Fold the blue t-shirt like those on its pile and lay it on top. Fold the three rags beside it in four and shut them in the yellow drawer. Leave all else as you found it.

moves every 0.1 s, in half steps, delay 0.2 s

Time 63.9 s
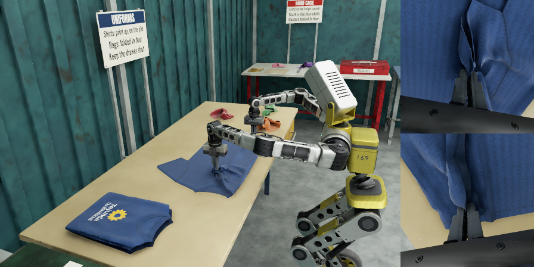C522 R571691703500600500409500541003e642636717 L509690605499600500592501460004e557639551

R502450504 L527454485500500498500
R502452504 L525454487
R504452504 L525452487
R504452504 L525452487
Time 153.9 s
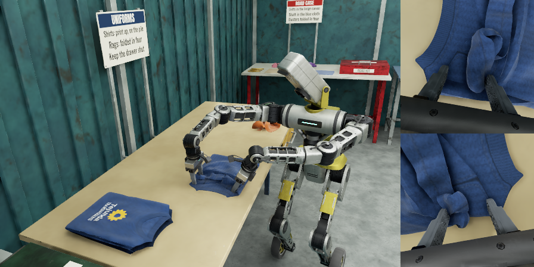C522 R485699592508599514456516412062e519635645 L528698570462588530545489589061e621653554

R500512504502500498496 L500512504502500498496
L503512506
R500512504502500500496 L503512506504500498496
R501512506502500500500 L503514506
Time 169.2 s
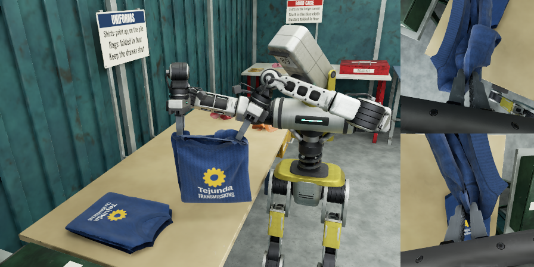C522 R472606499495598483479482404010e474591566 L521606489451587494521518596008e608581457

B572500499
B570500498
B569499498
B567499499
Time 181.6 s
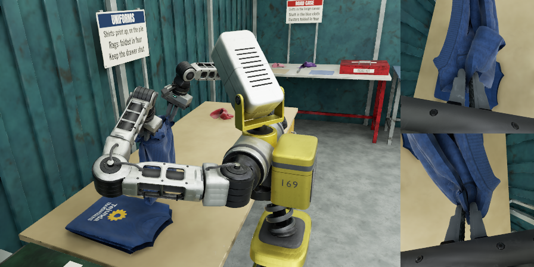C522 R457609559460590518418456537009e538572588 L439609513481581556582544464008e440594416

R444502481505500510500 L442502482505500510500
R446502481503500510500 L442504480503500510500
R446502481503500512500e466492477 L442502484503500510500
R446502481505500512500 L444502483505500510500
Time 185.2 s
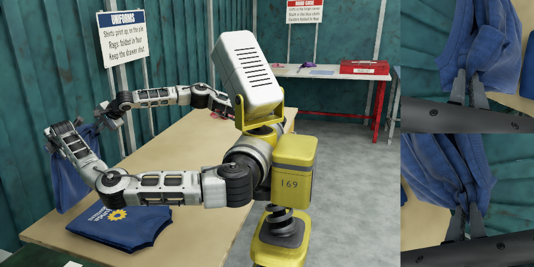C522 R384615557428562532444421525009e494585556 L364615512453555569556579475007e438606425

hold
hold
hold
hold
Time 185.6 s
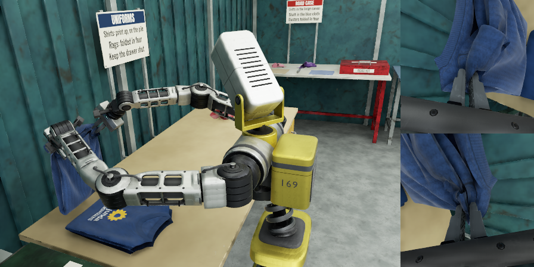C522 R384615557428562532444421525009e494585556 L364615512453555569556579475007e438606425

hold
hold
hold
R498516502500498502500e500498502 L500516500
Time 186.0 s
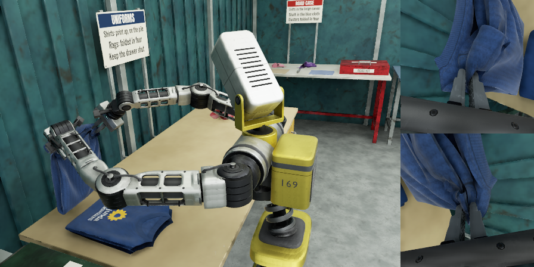C522 R384615557428562532444421525009e494585556 L364615512453555569556579475007e438606425

R496532502e498508504 L498532500
R494538503e494516503 L494540501
R494538503 L494538501
R494536503 L494538503
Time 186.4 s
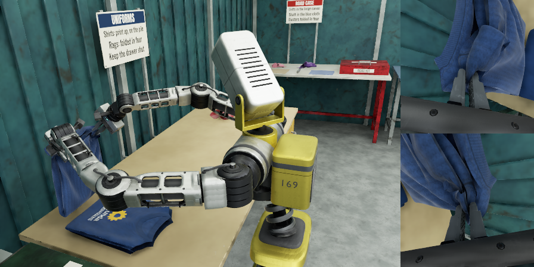C522 R384619557428562531444421525009e493586557 L364619512453555569556579475007e438609425

R498536500 L498536500e500512496
R512530495 L512530495
R529524489 L529522487
R537520484 L539520484
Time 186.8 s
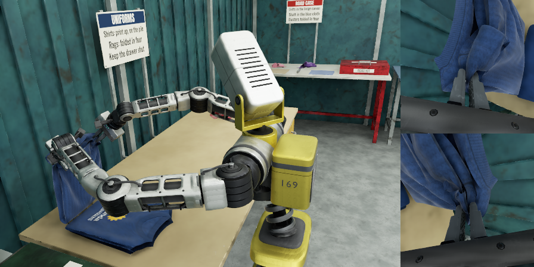C522 R383627557428561531444421525009e493589558 L363628512453555569556579475007e439612423

R537520484 L538520482
R537520484 L536520482
R537520484 L537522484
R535522486502500502500e514490515 L535522486
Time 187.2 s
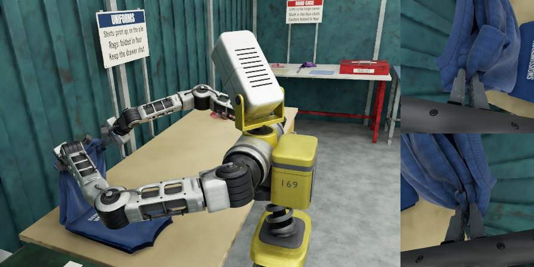C522 R390632554427561531444421525009e497587564 L371632509453555569556579475007e440616413

R533526487 L533526487500500502500
R531528485500500502500 L531526485
R531528487 L531528485502500502500
R531528487500500502500 L531528487
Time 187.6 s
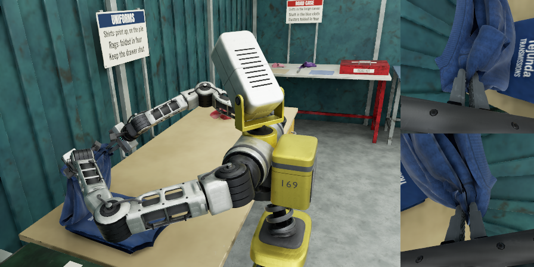C522 R398637551427560532445420524009e500586567 L378637506452555569556579475007e441619406

R531528487 L533528487500502502500
R533528487502500502500 L533526487
R533526487 L531528487500500502500e511506473
R531528487500500502500 L531528485
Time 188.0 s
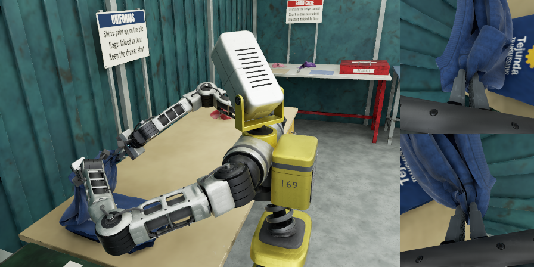C522 R405643548426560532445420524009e501588570 L385643502452554569555580476007e444622399

R531528487500500502500 L531526485502500502500
R531530487 L531530487
R527530487502500504500e498508500 L529530487500500504500
R527532489 L527530489500500504500
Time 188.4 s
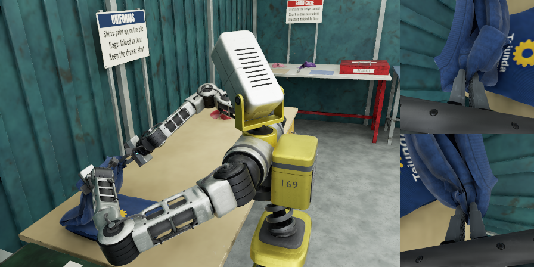C522 R412649545426559532446419523009e502590572 L392649499451553570554581476007e447625394

R527532487500500504500 L527530489
R527530489 L527530489502500502500
R527530489502500502500 L527530487502500504500
R527532489502500504500 L527532487
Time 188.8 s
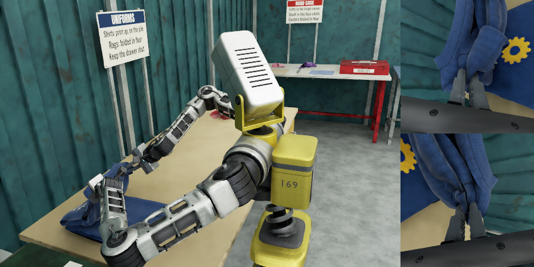C522 R417656542424557533448418523009e502593573 L398656497450552570552582477007e450628390

R527532487 L527532487500500504500
R527530487 L527530487
R525528489502500504500 L525528489502500504500
R517518492 L516518494
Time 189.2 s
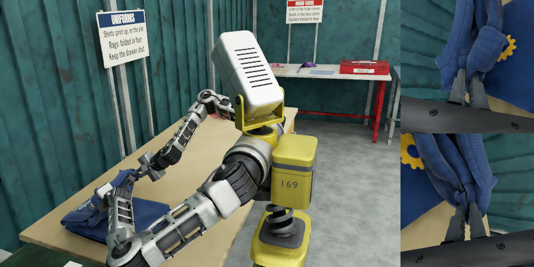C522 R423663540423555533449417522009e501598573 L404663494449550570550583477007e454633386

L506506497
R500500500
hold
hold
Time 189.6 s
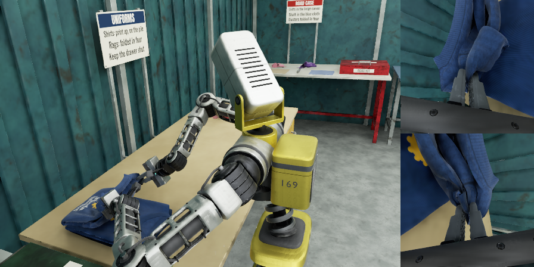C522 R426666539423554533451416521009e501599573 L406666493448549571550584478007e455634385

hold
hold
hold
L500500500
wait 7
R508508495 L508508495
R515518492 L515518492
R519522490500502502500e493508495 L519522490500500502500
R519520490 L519520490
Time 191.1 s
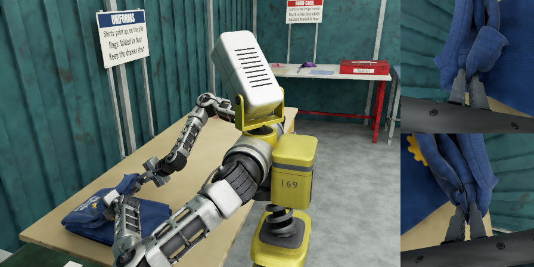C522 R427668538423554534450416521009e501601573 L408667492449549571550584478007e456635384

R519520490 L519520490
R519522492502500502500 L517520490500500502500
R519520492 L517520490
R519518490 L519520490502500502500
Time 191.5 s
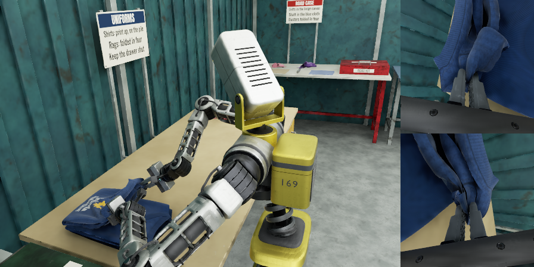C522 R431672536423553534451415522009e499604571 L412672490448548571549584478007e459637382

R519520490500500502500 L519520492
R519520490 L519520492500502502500
R519520492500500502500 L517520492500502504500
R519520492 L517520490
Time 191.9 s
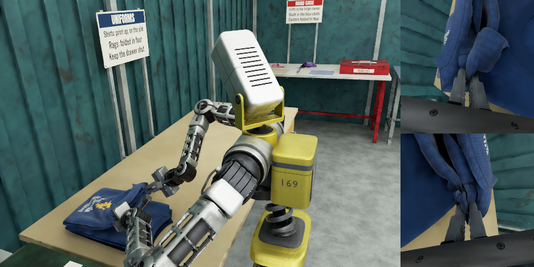C522 R435677534422552535452415521009e499607571 L416676488448547571548585479007e462640380

R517520492502500502500 L519520490
R517520492e500528496 L517520492
R518520494500502502500e504532502 L517520492502500502500
R518520494e506532503 L517518492
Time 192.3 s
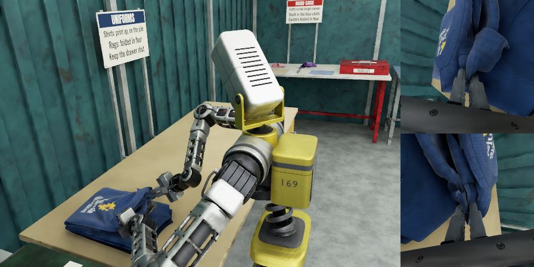C522 R439681532421551535453414520009e498612570 L419681486448546572547586479007e466643378

R512512495500500502500e504520502 L512512495500500502500
R504504498
hold
hold
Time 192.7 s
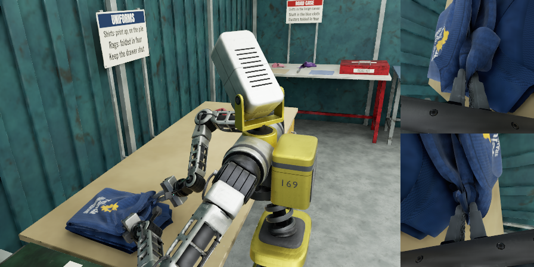C522 R442684531421551535454414521009e499617570 L422684485447545572546587479007e468645377

hold
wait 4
R498494502500500502513 L498494500500500500514
R496490502500500500518 L496490500500500500519
R500486500 L498488498
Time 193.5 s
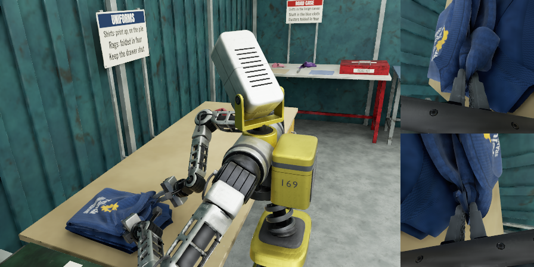C522 R442684531421551535454414521012e499616570 L422684485447545572546586479009e468644377

R506486495500500500505 L503486494500500500505
R510486495 L505486489
R512486495 L507486489
R514484495 L509486485
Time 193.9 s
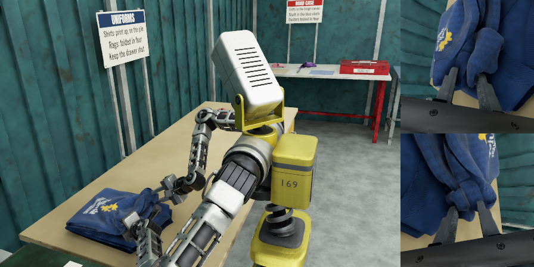C522 R443681531421550535454414521032e500615571 L422681484447545572546586479031e468642376

R516482494 L510484483
R519482492 L512484483
R519484492500500500503 L513484485500500500503
R517484492 L510486483
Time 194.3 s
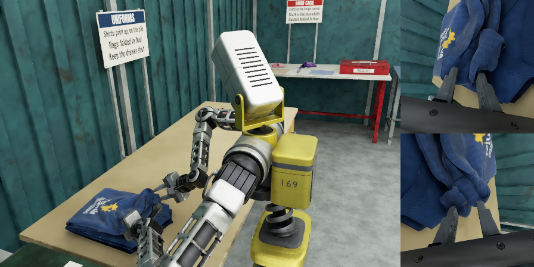C522 R446678529421550535454414521032e500613572 L424678481447545572546586479031e469639372

R517484492 L510484483
R519484492 L512484483
R517484492 L512486483
R510490495 L507492489
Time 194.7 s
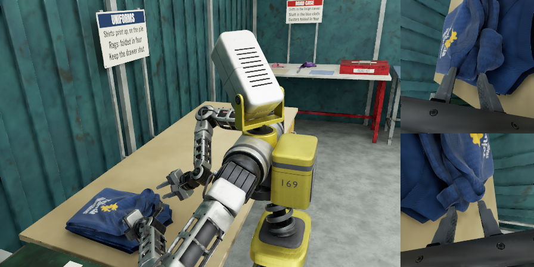C522 R450674528421550535454414521035e500612572 L427674477447545572546586479034e471635368

hold
R500500500
hold
hold
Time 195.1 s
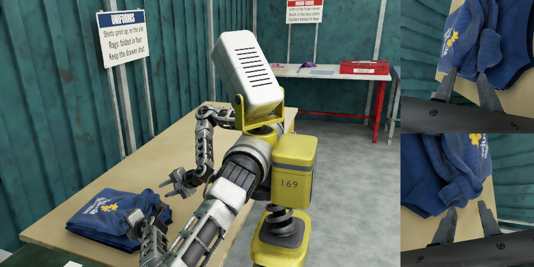C522 R452672527421550535454414521035e500612572 L428673476447545572546586479034e471633367

R508484499497500488503e505476510 L510480501497498494503
R518466498492500477504e514454521 L522462502495498488504e494486499
R524456500487500471500e523448526 L528454501495500486500e486468497
R524458498487500471500 L528456501494500484500
R522458498487500471500 L526454501495500486500
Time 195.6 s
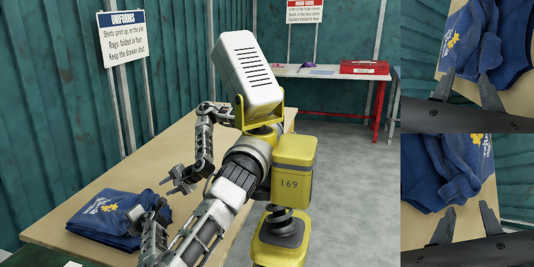C522 R454668527427560533445420524039e503605575 L431668476449550570551583478038e470629367

R522462498489500475500 L528460501495500486500
R514476499494500484500 L518476502
R506492499497500494500 L506492501
hold
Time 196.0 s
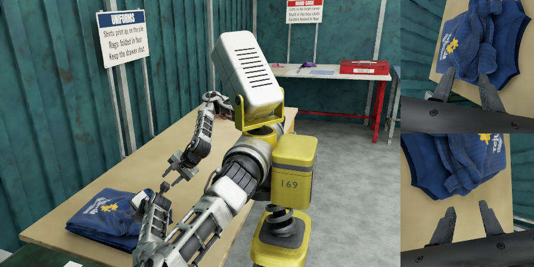C522 R459659526440575527431434530039e507597579 L437659476454557568558577475038e467625367

L498498500500500500500
L500500500
R498500500500500498500 L498500500498500498500
R494494503497500492500 L492494501491498493500
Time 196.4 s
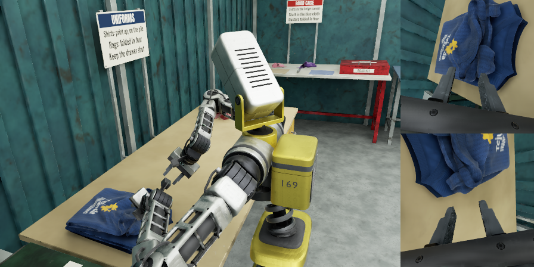C522 R459659526441576526430435531039e508597579 L437658476454558568559577474038e467625367

R491486507494500484500 L486488501482494486500
R491484509492500481500 L486486501476492482500
R491484509490500483500 L488486499476494482500
R491484507490500483500 L488484499476494482500
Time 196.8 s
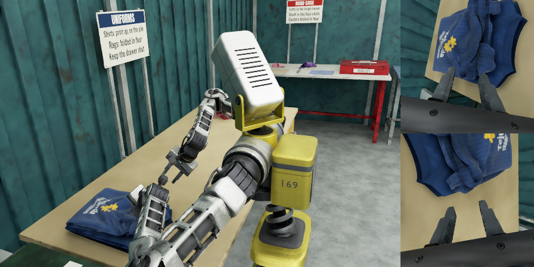C522 R458657527447582524425442533039e510595581 L435657476457566561565570470038e462625372

R489482507492500481500 L486484499476492482500
R489482507492500481500 L486484499478492482500
R491484507492500481500 L486484499478492482500
R491484507492500483500 L488482499476494482500
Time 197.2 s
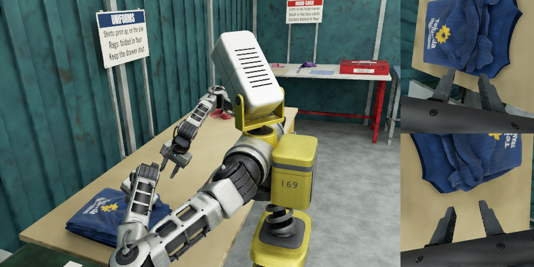C522 R456653529459589518418455536039e512593582 L432654476464581546575554462038e453625382

R491484507492500483500 L488482499476494482500
R491482507492500481500 L488484499476492482500
R491482507492500481500 L488482499478492482500
R491482507492500483500 L488482499478492482500
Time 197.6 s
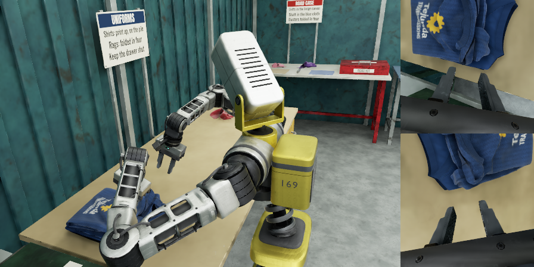C522 R454650530472595513413469539039e511592581 L430650476474592529583537458038e446622393

R491484507492500483500e493490493 L488482497476492482500e476466547
R491482509492500481500 L488482499476494482500e480456542
R493482509492500483500 L488482499478494484500e484458540
R494490503495500490500 L492488499487496489500e492474521
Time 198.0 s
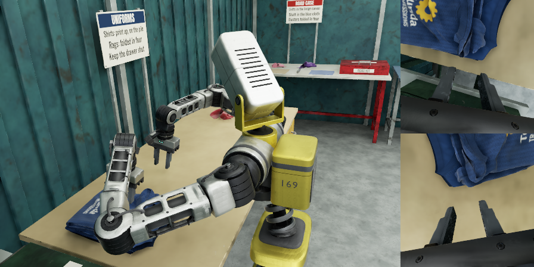C522 R452646532486599507410484540039e510591580 L427646476486598511589517458038e442615403

hold
R500500500
R500500500500500500500
R500500502
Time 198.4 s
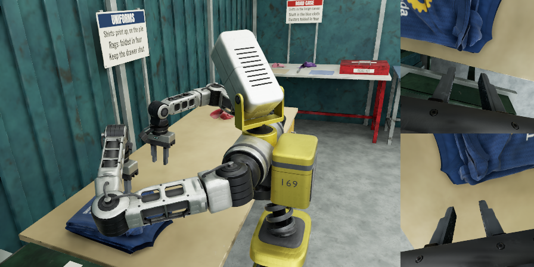C522 R451644532492600504409491540039e509590579 L426644475492600503591508459038e440612406

hold
hold
R488520497500500498507 L497520506500500498505e498496504
R476540496500500496514 L491540513498500496509e498498504
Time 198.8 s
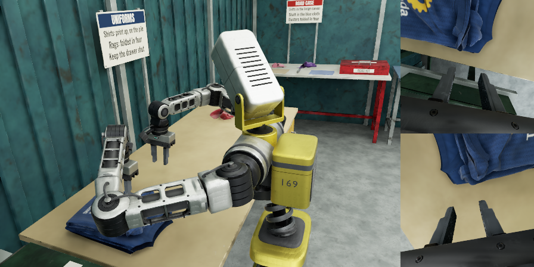C522 R451644533492600503409491540039e509590579 L426644475492600503591508459038e441612406

R471550495498500496500 L489550515498500496500e497504512
R471548495498500496506 L490548517500500496503
R473550495498500496500 L490548517500500496500
R471548495498500496507 L490548517500500496504
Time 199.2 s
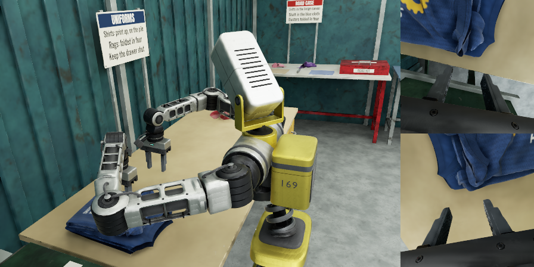C522 R446653532495600502409495540059e504596576 L424653479495600502591505459050e440613408

R471548495 L489550515498500496500
R471548495500500496506 L489548515498498496503
R471548495500500496500 L489548515
R473544495498500496500 L491544515500500498500
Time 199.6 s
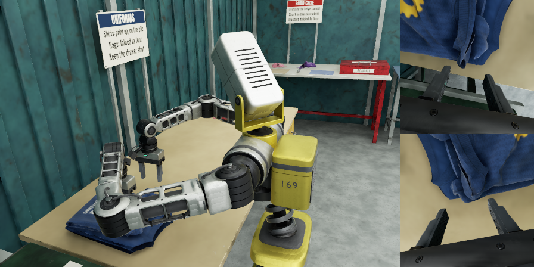C522 R439664531498600501409498540072e499602571 L421664482498600500592502460057e440617412

R486528497 L495528509
L498510504500500498500
hold
hold
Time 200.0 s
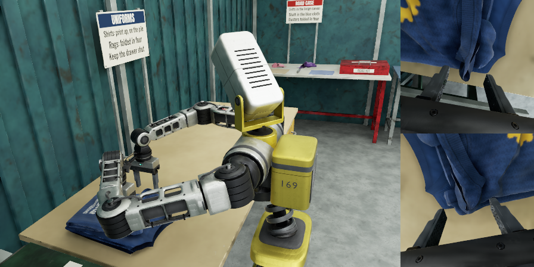C522 R436670530500600500409500540072e497606568 L420670484500600500592500460057e440620415

R498516500e496502496 L502510500500500500497
R496534498e497510494 L504520498
R498542496 L504526498
R498542498 L502526498500500500496
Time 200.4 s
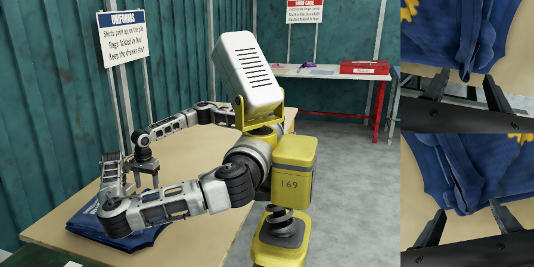C522 R436673530500600500409500540072e496607567 L421672484500600500592500460054e440621415

R498542498 L504526500
R498538498 L504524500
R500524498 L502516500
hold
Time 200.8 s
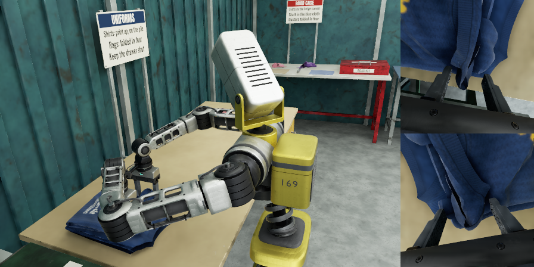C522 R435682529500600500409500540072e495612566 L421678484500600500592500460050e441623414

hold
hold
R500500500500500500490 L500498500500502500489
R500500500500500500490
R500500500500500500490
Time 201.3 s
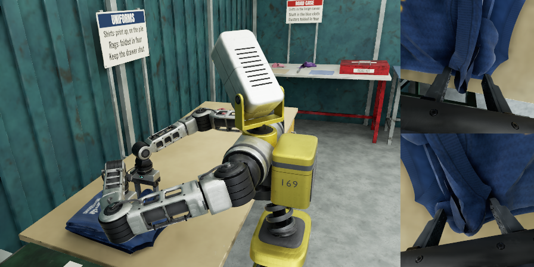C522 R435683529500600500409500540072e495613566 L421678484500600500591500459040e441623414

R500500500500500500495
hold
hold
R500500500500500500490 L500500500500500500490
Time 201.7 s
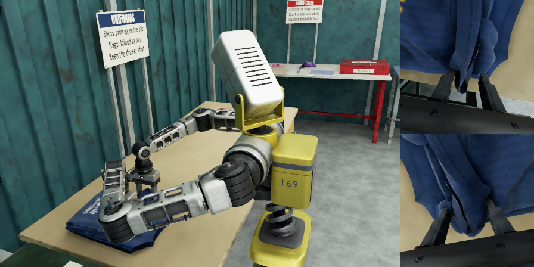C522 R435683529500600500408500540057e495613566 L421678484500600500591500459039e441623414

R500500500500500500490
R500500500500500500496
hold
hold
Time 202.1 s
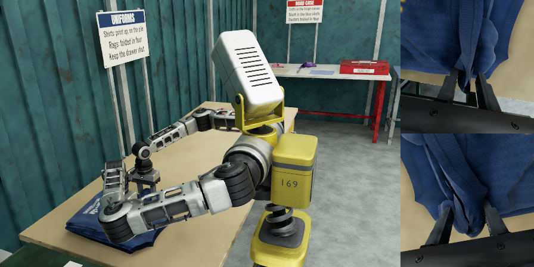C522 R435683529500600500408500540045e495613566 L421678484500600500591500459029e441623414

hold
R500500500500500500490 L500500500500500500490
R500500500500500500490
R500500500500500500495
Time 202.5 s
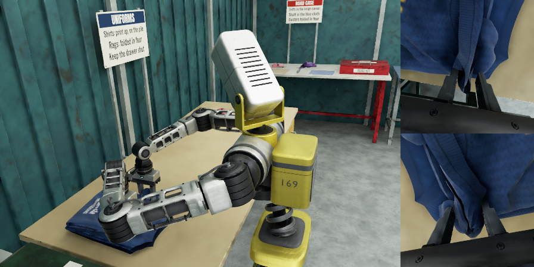C522 R435683529500600500408500540033e495613566 L421678484500600500591500459019e441623414

hold
R500500500500500500490 L500500500500500500490
R500500500500500500490
R500500500500500500495
